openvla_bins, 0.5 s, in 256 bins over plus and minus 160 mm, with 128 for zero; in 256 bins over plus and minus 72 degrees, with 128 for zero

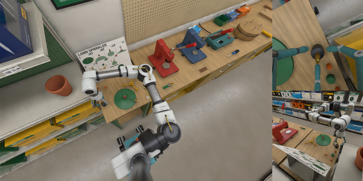R -278 103 899, 0 43 90, -88 -42 20, 53, tips 0 -33 199, 29 16 199, -28 16 199. Camera 909, 0 -42 -91

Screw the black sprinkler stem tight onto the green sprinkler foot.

127 131 134 129 128 128 73 128 130 128 126 127 128 130 127 128
